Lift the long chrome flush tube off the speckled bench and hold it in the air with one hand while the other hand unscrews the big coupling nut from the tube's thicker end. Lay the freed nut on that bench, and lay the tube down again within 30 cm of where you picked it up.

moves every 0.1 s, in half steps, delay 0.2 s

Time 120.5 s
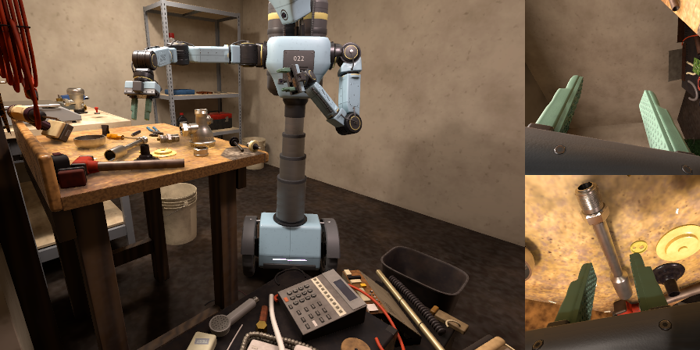C519 R392537516497592461600501493036e406477609 L519502541445500416528594481059e604553597

hold
R500500500
hold
hold
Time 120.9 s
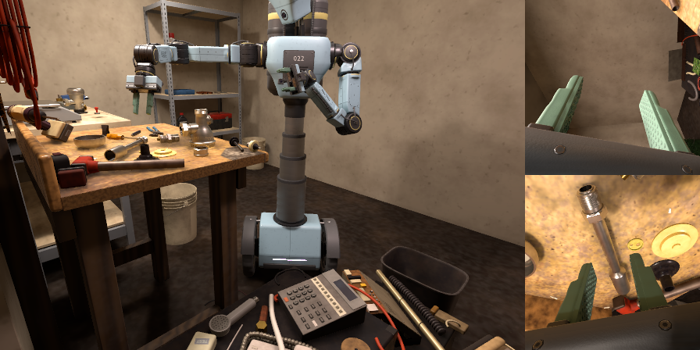C519 R393533517497592462600500493036e405476612 L519502541445500416528594481059e604553597

hold
hold
hold
hold
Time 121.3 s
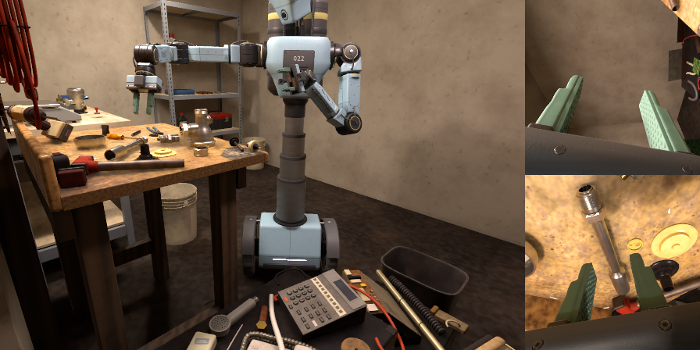C519 R393533517497592462600500493036e405476612 L519502541445500416528594481059e604553597

hold
hold
hold
hold
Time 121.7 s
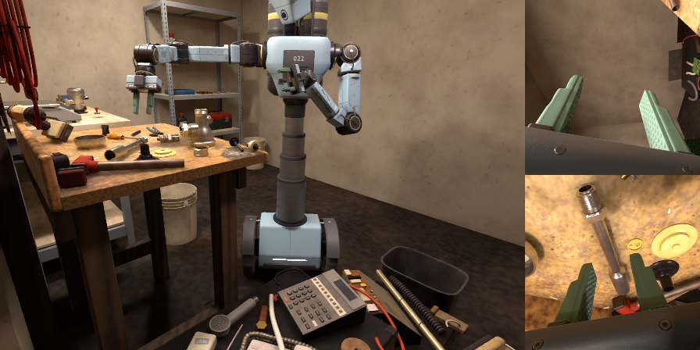C519 R393533517497592462600500493036e405476612 L519502541445500416528594481059e604553597

done
